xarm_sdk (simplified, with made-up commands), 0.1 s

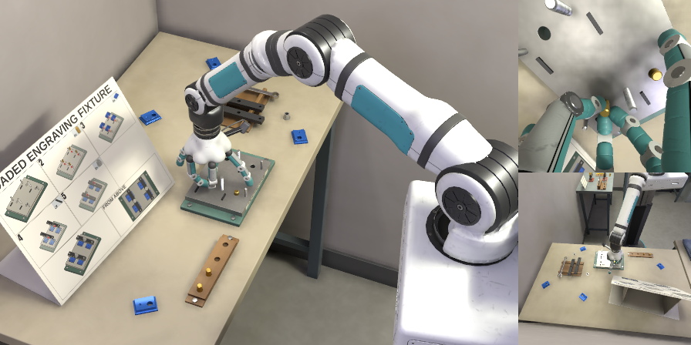R 600 -363 47, 0 1 -100, 19 98 1, 7, tips 0 -11 146, 89 -29 145, 7 9 146, -7 9 147, -89 -29 145. Base. Camera 247 917 1364, 13 -70 -70, -98 -19 1
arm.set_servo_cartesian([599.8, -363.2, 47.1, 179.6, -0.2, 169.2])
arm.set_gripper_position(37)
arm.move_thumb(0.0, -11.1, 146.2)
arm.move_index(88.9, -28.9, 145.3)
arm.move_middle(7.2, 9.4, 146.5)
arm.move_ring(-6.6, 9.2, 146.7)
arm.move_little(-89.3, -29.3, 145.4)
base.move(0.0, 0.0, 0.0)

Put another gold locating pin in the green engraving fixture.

arm.set_servo_cartesian([599.7, -363.2, 42.2, 179.7, -0.2, 169.2])
arm.set_gripper_position(0)
arm.move_thumb(0.0, -3.4, 142.1)
arm.move_index(88.9, -29.0, 145.3)
arm.move_middle(2.0, 2.7, 141.7)
arm.move_ring(-2.5, 3.3, 142.6)
arm.move_little(-89.1, -29.3, 145.5)
